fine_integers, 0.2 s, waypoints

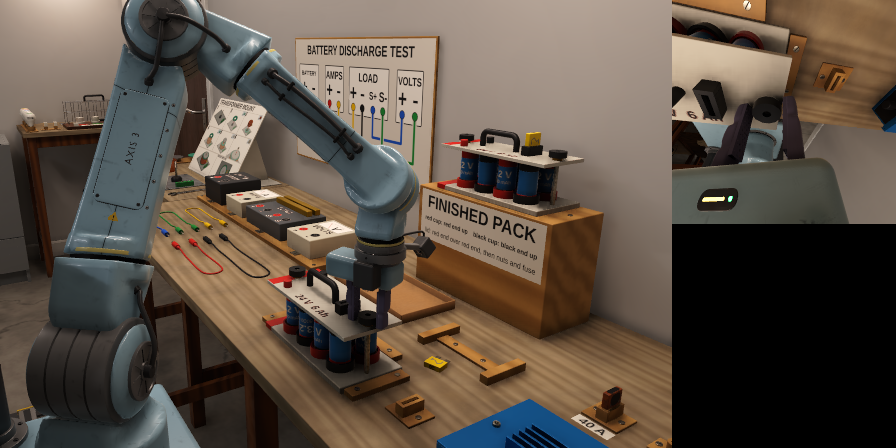R 422 -52 102, 0 0 -100, 38 -92 0, 36. Camera -21 -648 467, 51 81 -29, 85 -53 0
42204,-5232,10170,-30796,-6157,-43,3555

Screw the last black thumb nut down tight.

42925,-4628,10143,-27860,-14486,-29,3555
